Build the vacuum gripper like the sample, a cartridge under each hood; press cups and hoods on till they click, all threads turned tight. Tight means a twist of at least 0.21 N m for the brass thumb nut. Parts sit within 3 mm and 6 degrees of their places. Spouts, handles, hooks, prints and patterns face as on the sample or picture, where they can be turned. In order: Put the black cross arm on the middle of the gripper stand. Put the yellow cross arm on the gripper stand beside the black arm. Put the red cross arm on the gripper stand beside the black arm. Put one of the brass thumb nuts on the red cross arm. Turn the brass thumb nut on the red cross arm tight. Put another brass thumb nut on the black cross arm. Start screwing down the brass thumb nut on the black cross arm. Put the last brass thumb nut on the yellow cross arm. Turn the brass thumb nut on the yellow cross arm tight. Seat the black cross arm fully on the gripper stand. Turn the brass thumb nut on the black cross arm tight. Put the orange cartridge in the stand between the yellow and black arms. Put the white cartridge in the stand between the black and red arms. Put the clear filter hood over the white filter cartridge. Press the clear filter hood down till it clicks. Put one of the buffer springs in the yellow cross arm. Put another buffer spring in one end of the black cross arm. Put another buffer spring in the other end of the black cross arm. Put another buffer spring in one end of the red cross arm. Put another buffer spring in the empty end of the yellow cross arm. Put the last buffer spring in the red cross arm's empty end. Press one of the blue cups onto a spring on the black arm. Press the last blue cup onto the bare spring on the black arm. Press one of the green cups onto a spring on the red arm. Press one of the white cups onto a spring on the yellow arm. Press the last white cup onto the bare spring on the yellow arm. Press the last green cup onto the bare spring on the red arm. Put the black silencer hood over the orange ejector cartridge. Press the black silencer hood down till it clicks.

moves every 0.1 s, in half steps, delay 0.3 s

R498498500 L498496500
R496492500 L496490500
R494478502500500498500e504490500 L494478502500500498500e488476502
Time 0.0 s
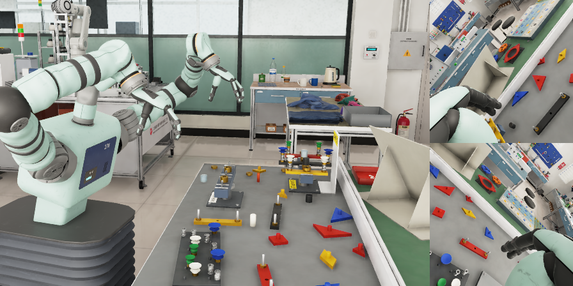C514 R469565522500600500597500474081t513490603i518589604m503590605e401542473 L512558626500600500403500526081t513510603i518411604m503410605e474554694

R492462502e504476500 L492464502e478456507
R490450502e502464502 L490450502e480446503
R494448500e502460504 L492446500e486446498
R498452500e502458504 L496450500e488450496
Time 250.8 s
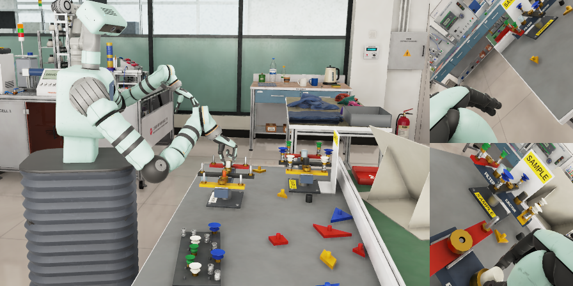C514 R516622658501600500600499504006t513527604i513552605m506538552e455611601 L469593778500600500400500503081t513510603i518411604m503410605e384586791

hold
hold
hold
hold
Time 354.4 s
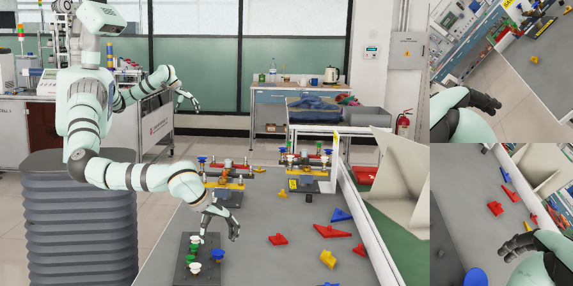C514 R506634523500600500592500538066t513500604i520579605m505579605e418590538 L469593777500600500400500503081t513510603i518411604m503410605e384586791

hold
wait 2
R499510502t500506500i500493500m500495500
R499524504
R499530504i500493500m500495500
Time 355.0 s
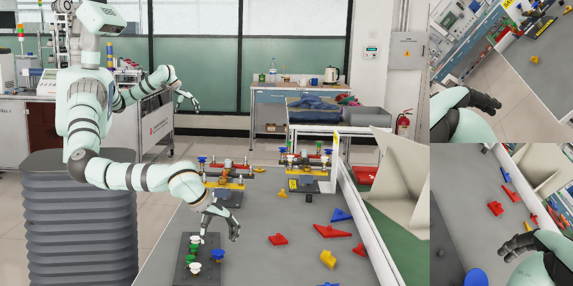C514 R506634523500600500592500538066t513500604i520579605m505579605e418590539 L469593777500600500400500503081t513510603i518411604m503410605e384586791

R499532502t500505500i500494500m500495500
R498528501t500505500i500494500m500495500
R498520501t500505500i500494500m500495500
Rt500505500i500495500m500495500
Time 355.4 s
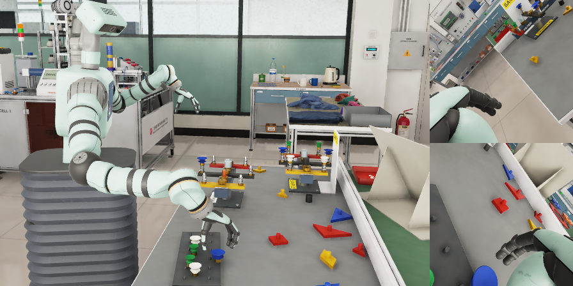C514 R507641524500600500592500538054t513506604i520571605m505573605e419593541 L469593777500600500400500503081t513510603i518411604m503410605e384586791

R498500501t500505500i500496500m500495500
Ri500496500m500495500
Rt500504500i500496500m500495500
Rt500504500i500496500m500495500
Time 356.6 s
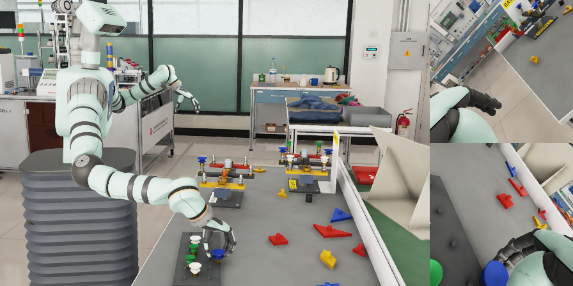C514 R507644524500600500592500538027t513518605i520558605m505556605e420594541 L469593777500600500400500503081t513510603i518411604m503410605e384586791

R510432555499500498500t501514498i500494499m500497498
R514436575t501512498
R518446588t500510498i500495499m500495498
R522454594501500498500t500510498i499494499m500494498
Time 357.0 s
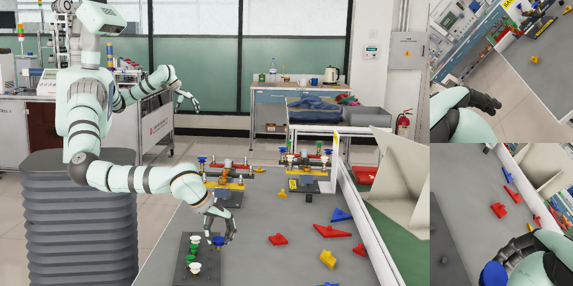C514 R508633530501600499592500538024t513520604i520558605m505554605e417591539 L469593777500600500400500503081t513510603i518411604m503410605e384586791

R522460596t500512497i499494499m500493498
R522462596501500498500t501513496i499493498m500493497e527498506
R521464596499500496500e533502511
R521466598t501514496i499493498m499492497e539500513
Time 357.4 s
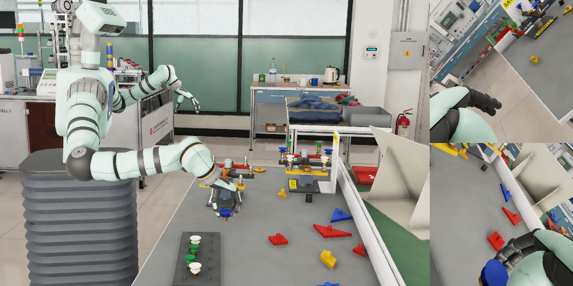C514 R513623550502600499592499538021t513521604i520556605m505553604e419588538 L469593777500600500400500503081t513510603i518411604m503410605e384586791

R521466598e546500515
R522468596501498498500
R523470597
R521472598501500498500
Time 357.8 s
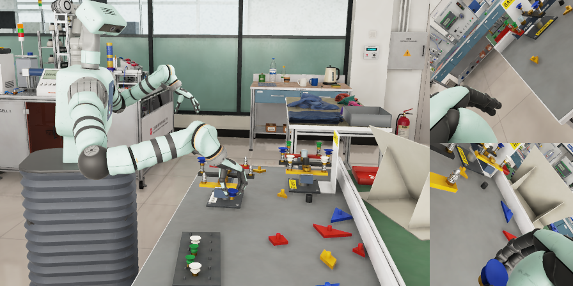C514 R518616572503600498593498538018t513523603i520555604m505552604e428588541 L469593777500600500400500503081t513510603i518411604m503410605e384586791

R521474598501500496500
R521474598e562510548
R521476598499500498500e565512556
R524480599499500498500
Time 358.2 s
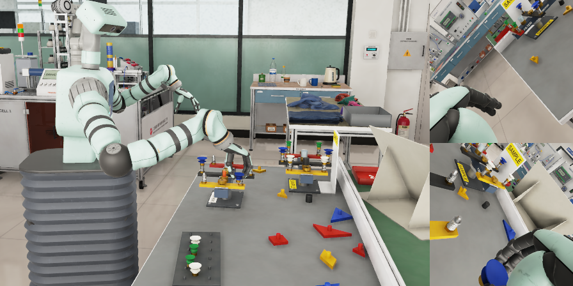C514 R524610594505600497592496538017t513524603i519555604m505552604e441588547 L469593777500600500400500503081t513510603i518411604m503410605e384586791

R524482599
R521484598501500496500
R521488598
R521496596499500496500
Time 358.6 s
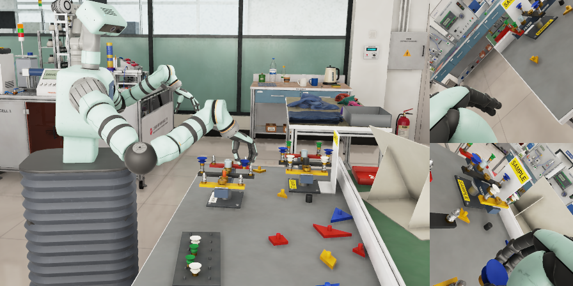C514 R529606616506600497592496538016t513524603i519555604m505552604e455589560 L469593777500600500400500503081t513510603i518411604m503410605e384586791

R518506587t499511497i500494499
R512514559
R505518530
R501512510
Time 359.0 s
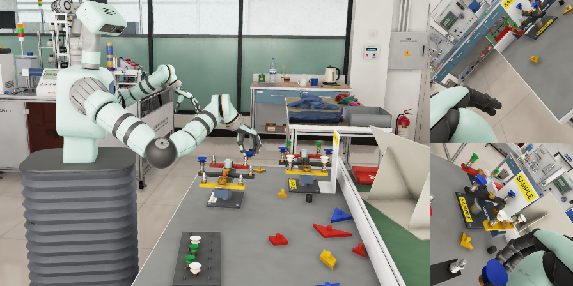C514 R534606637508600496592494538016t513524603i519555604m505552604e466590576 L469593778500600500400500503081t513510603i518411604m503410605e384586791

hold
hold
Rt501513497i499493498
hold
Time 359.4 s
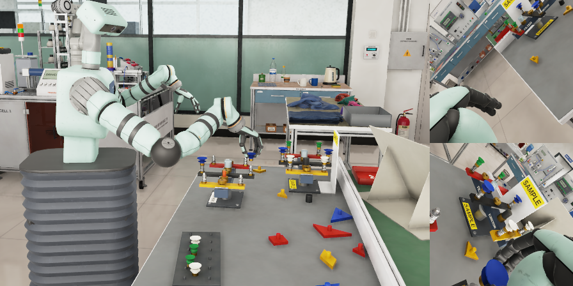C514 R535609641509600496592494538017t512524603i520554605m505552604e467591579 L469593778500600500400500503081t513510603i518411604m503410605e384586791

hold
Rt502514496m500494498
R498496494
Rt502515496m500495499
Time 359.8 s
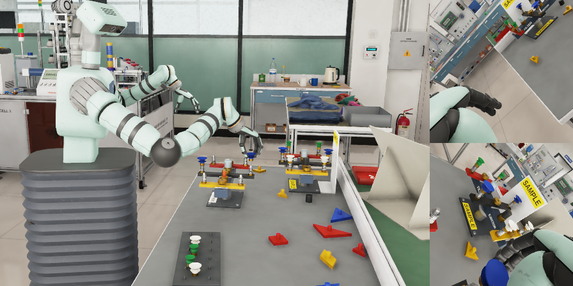C514 R535609641509600496592494538019t512522604i520555605m505552604e467591579 L469593778500600500400500503081t513510603i518411604m503410605e384586791

hold
R498498499
hold
R498500499t503515496i498492498m500494498
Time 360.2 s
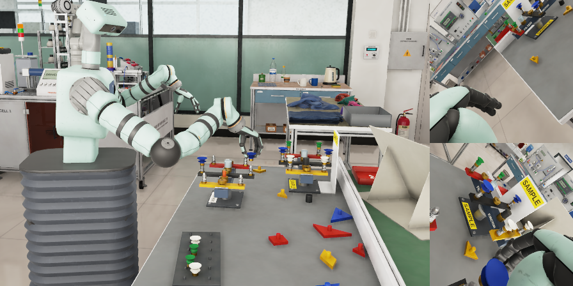C514 R535609641509600496592493538019t512522604i521555605m505552604e466591579 L469593778500600500400500503081t513510603i518411604m503410605e384586791

R497502497
R499504496499500502500
R499506496
R497506497
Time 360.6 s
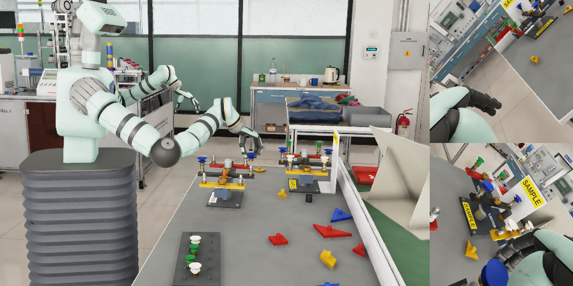C514 R535609641509600496592494538019t512522604i521556605m505552605e466591579 L469593778500600500400500503081t513510603i518411604m503410605e384586791

R497506497
R499506498
R499506498
R499506498
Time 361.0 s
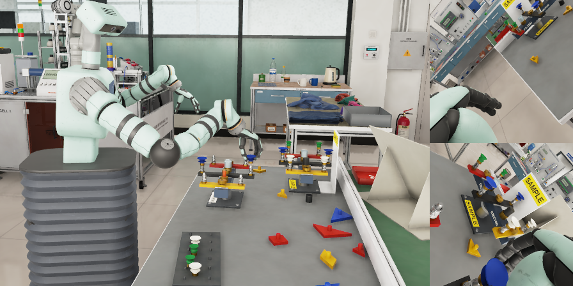C514 R535612641507600495592495538020t513522604i520556605m505552605e466592579 L469593778500600500400500503081t513510603i518411604m503410605e384586791

R498508499
R498508499
R498508499
R498506499
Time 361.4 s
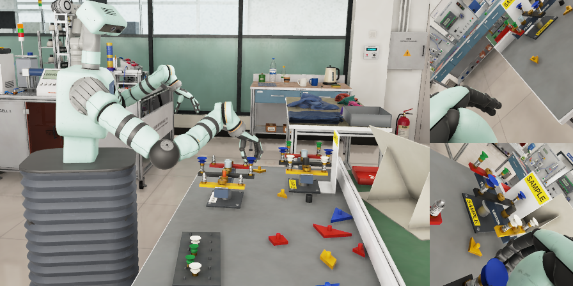C514 R536613641508600495592495538020t513522604i520556605m504552605e465593579 L469593778500600500400500503081t513510603i518411604m503410605e384586791

hold
Rm501495499
hold
hold
R498504499t502522493i498487496m500491496
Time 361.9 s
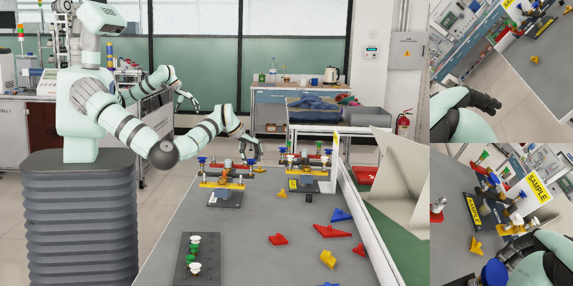C514 R535615641508600495592495538020t513522604i520556605m504552605e465593579 L469593778500600500400500503081t513510603i518411604m503410605e384586791

R498508499t503525492i498486496m500489496
R496512499t503525491m500491496
R496516499
R498520501i497486495
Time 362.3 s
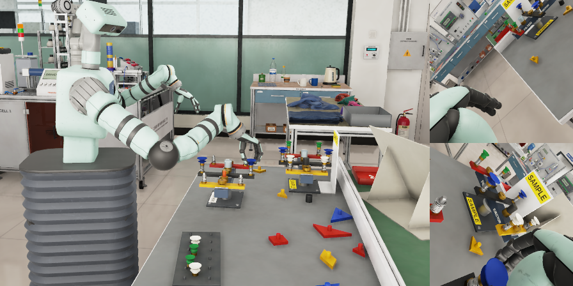C514 R536615640508600495592494538019t513522604i520556605m505552604e465593579 L469593778500600500400500503081t513510603i518411604m503410605e384586791

R498524501t503525491i498488496m500488495
R498524501499500504500
hold
hold
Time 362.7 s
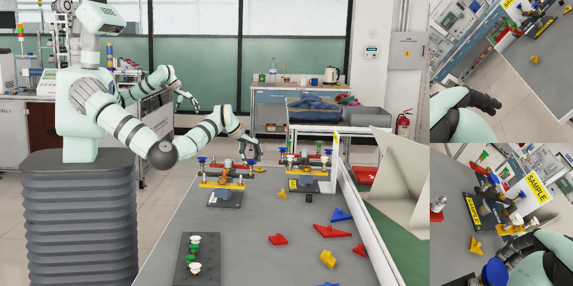C514 R535615640509600495592494538019t512523603i521556605m505553604e465594579 L469593778500600500400500503081t513510603i518411604m503410605e384586791

R498510501t502519494i498491498m499491497
R496500501t501507498i499497499m500497499
R496498501t500499500i500501500m500501500
Rt500499500
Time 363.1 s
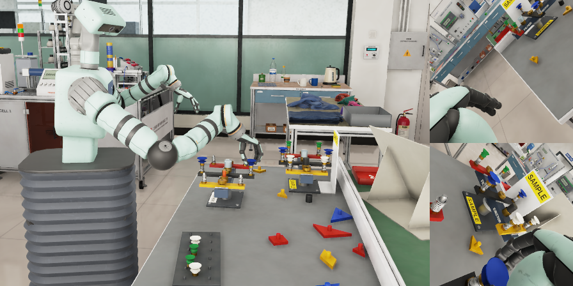C514 R535615640508600495592494538019t512523603i521556604m505553604e465593579 L469593777500600500400500503081t513510603i518411604m503410605e384586791

R496498499t500499500i500502500m500503500
R496494499t500499500i500502500m500503500
R498478499t501495500i500506501m501509501
R496458493t501488501i500514501m501516501
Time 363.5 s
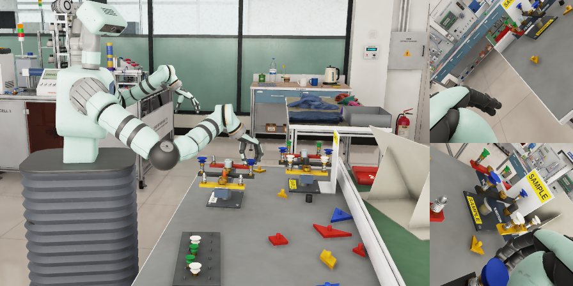C514 R536615640507600495592495538022t512520604i521557604m505553604e465593579 L469593777500600500400500503081t513510603i518411604m503410605e384586791

R482448462t501484500i499517500m501520500
R465456427502500499500i498513500m500513500
R459478404502500501500t500495500i499503500m500504500e457498425
R456494396i499497500
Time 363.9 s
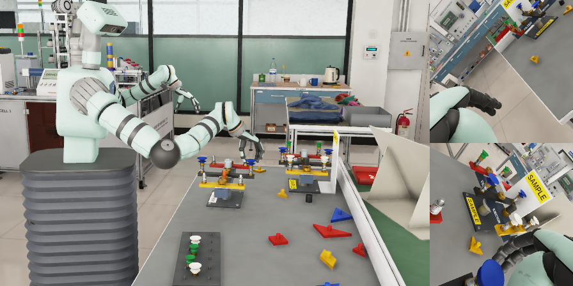C514 R535610639507600495592496538041t513513604i521567605m506566605e465591576 L469593778500600500400500503081t513510603i518411604m503410605e384586791

R458504396501500504500t500502500i500496500m500497500
R458510396t500502500
R457514398501500504500
R455514401e421494440
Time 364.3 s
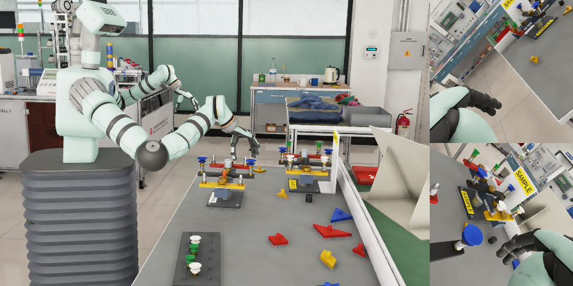C514 R526606619507600496592495538056t513505604i520573605m506573605e453590558 L469593777500600500400500503081t513510603i518411604m503410605e384586791

R457516398e420496449
R457518398501500502500e419492453
R457520400501500504500e421492461
R460522401e424494471
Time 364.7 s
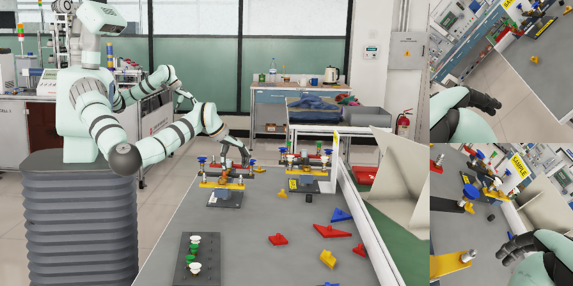C514 R517609597505600497592496538053t513506604i520572605m506572605e436588544 L469593777500600500400500503081t513510603i518411604m503410605e384586791

R460524401499500502500e427498478
R458526402499500502500e431500485
R459528404501500502500e437504492
R459530404501500502500e443506496
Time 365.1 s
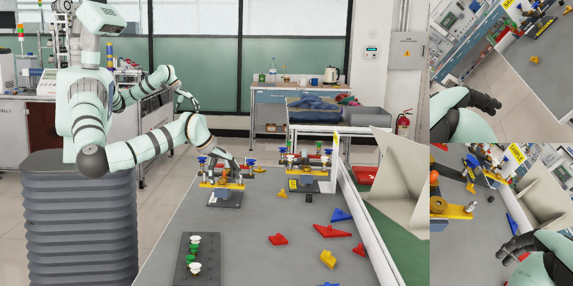C514 R508614574503600499592497538053t513506604i520572605m506572605e418587537 L469593777500600500400500503081t513510603i518411604m503410605e384586791

R459534406e452510500
R460538408499500504500e461512503
R463544413
R466546422501502502500
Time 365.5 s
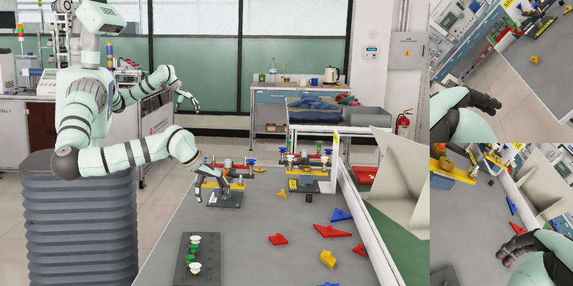C514 R500620556502600499592498539053t513506604i520572605m506572605e407588536 L469593777500600500400500503081t513510603i518411604m503410605e384586791

R476542449
R488532474
R495516491
hold
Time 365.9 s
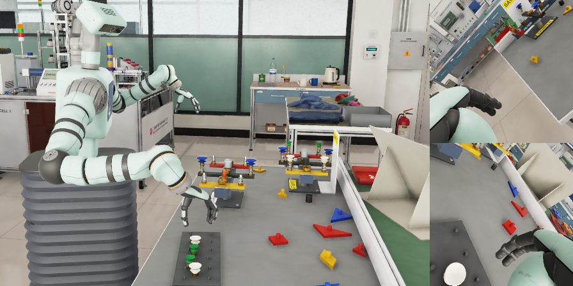C514 R491631535500600501592499538053t513506604i520572605m506572605e400592538 L469593777500600500400500503081t513510603i518411604m503410605e384586791

hold
hold
hold
hold
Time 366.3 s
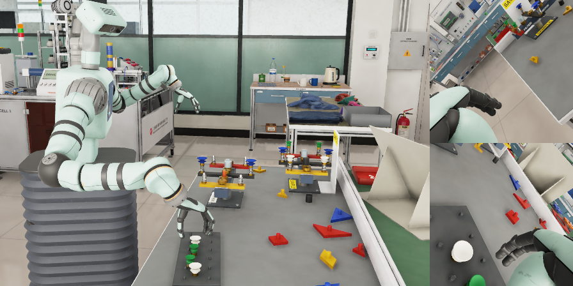C514 R491635533500600500592500538053t513506604i520572605m506572605e399593538 L469593777500600500400500503081t513510603i518411604m503410605e384586791

hold
R497496503
hold
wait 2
R499510498t500506500i500495500m500495500
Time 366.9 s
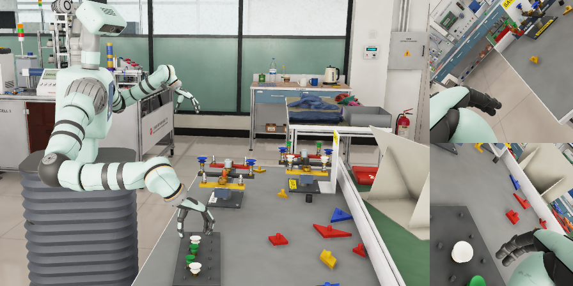C514 R491635533500600500592500538053t513506604i520572605m506572605e399593538 L469593777500600500400500503081t513510603i518411604m503410605e384586791

R499524498
R499530498i500495500m500495500
R498530501500498500500t500504500i500495500m500495500
R498528501t500504500i500495500m500495500
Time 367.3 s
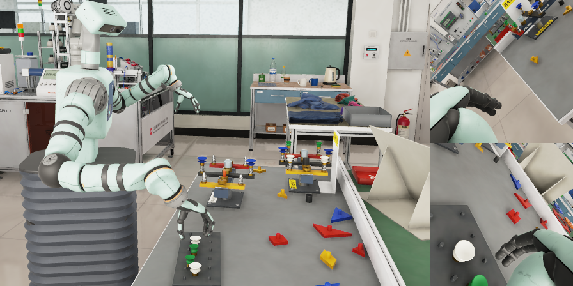C514 R491638533500600500592500538047t513510604i520569605m506569605e400595539 L469593777500600500400500503081t513510603i518411604m503410605e384586791

R498520501t500504500i500495500m500495500
R498508501t500504500i500495500m500495500
Rt500504500i500495500m500495500
Ri500495500m500495500
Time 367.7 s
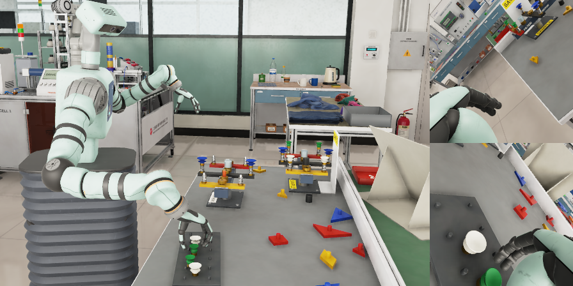C514 R491644533500600500592500539037t513514604i520564605m506563605e401598541 L469593777500600500400500503081t513510603i518411604m503410605e384586791

Rt500504500i500495500m500495500
Rt500504500i500495500m500495500
Rt500504500i500495500m500495500
Rt500504500i500495500m500495500
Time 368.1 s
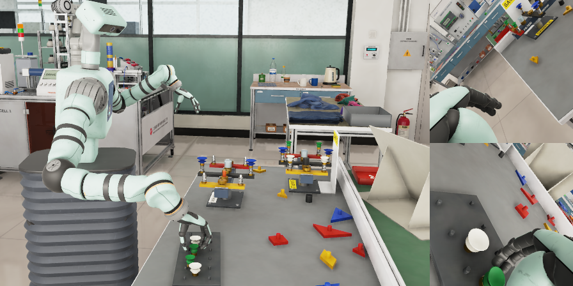C514 R491644533500600500592500539027t513518604i520558605m506558605e401598541 L469593777500600500400500503081t513510603i518411604m503410605e384586791

Rt500504500i500495500m500495500
Rt500504500i500495500m500495500
R498494499t500504500i500495500m500495500
R498478499t499499500i500494500m499500500
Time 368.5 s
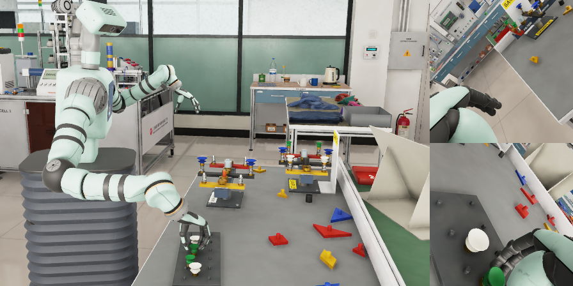C514 R491644533500600500592500539017t513522604i520552605m506552605e401598541 L469593777500600500400500503081t513510603i518411604m503410605e384586791

R499458504t500505499i499498499m500498499
R512442528t501512496i499496497m499496497
R525436555t502516495i499496497m500494497e513480488
R531442574t501512497m500495498e521486494
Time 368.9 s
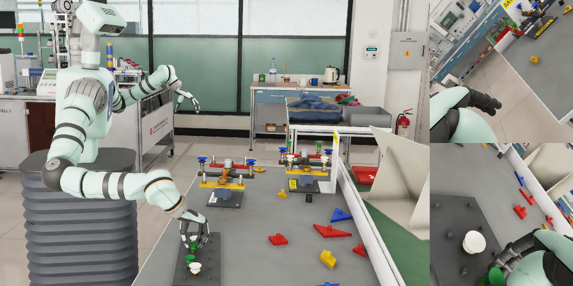C514 R491640533500600500592500539014t513522605i520548606m505550605e400596540 L469593777500600500400500503081t513510603i518411604m503410605e384586791

R532450586501500498500t501511497i499494498m500494498
R530458593t501512496i498493498m500493497
R528462594t501513496
R526464594t501514496i498492498m499492497e544498501
